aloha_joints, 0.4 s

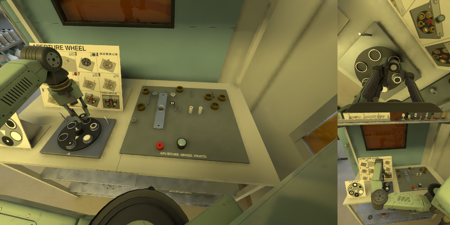R joints -59 100 82 95 80 98 128, 743 102 875, 0 0 -100, 26 -96 0, 28. Torso joints 582. Base. Camera 225 -38 1310, 59 -32 -74, -48 -88 0
[-1.036, 1.743, 1.422, 1.652, 1.388, 1.702, 2.233, 0.23, 0.582, 0.000, 0.000, 0.000]

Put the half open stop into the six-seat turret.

[-1.038, 1.719, 1.447, 1.667, 1.413, 1.677, 2.228, 0.16, 0.582, 0.000, 0.000, 0.000]
